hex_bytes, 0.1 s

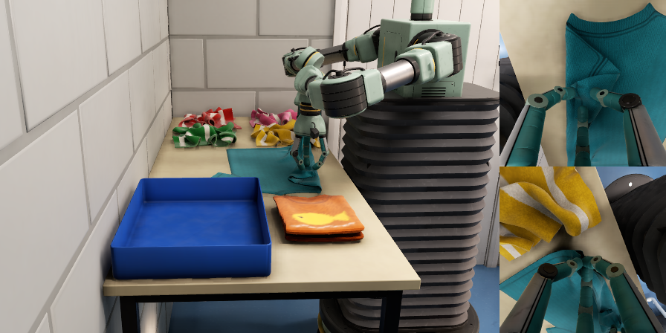R 200 434 1702, 0 100 0, 55 0 -84, 0, tips 0 -8 147, 8 3 147, 1 7 143. L 173 458 1412, 0 100 0, -85 0 -53, 27, tips 0 22 147, 19 -11 146, -19 -11 146. Base. Camera 506, 0 31 95, 100 -1 0

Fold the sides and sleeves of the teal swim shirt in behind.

800800800800800800ABC80080080080080080080080080080280782D800800800CE2800800800800800800800800800800800800
